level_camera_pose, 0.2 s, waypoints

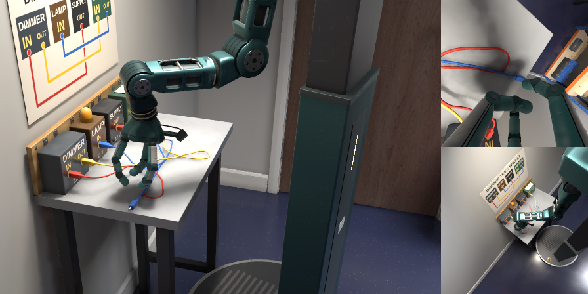R -179 621 982, -13 91 -40, -28 -42 -86, 30, tips 0 23 124, 21 12 153, -20 12 152. Base. Camera 672, 1 47 88, 100 -3 0
R455655495487591460472458414030t500500500i500500500m500500500 B500500500

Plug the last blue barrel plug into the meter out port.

R456656492487591460473458413030
